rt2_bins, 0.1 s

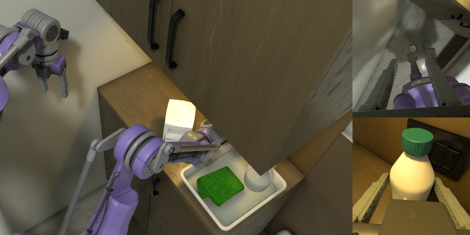R 587 -489 949, 89 -18 -42, -20 -98 0, 80. L 358 31 1144, 1 1 -100, -14 -99 -1, 50. Camera -316 -321 2038, 59 0 -81, 13 -99 10

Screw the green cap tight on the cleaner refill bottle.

0 127 128 128 128 128 128 0 128 128 128 128 128 128 95
